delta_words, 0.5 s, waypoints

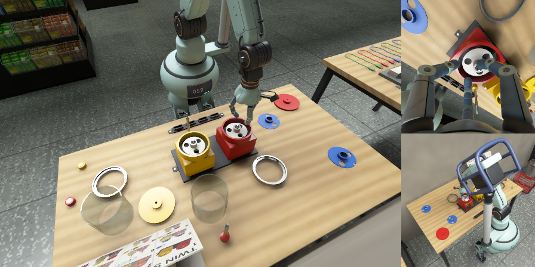R 153 540 550, 1 100 1, -79 1 -61, 39, tips 0 -28 147, 24 14 147, -24 13 147. Base. Camera 718, -2 76 65, 100 3 0

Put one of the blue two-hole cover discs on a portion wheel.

R right 134 down 63 away 111 ccw 20 open 12t500494500i504503500m495504500 B500500500
